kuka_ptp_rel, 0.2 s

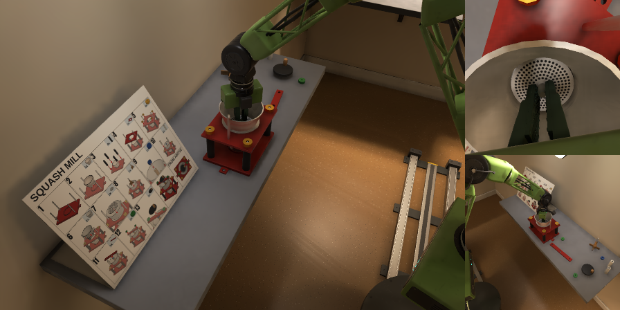R joints -13 31 106 0 43 44, 788 166 99, 0 0 -100, -51 -86 0, 11. Torso joints 549. Base. Camera 247 839 855, 45 -53 -72, -76 -66 1

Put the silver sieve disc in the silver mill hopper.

GRIP(23.8)
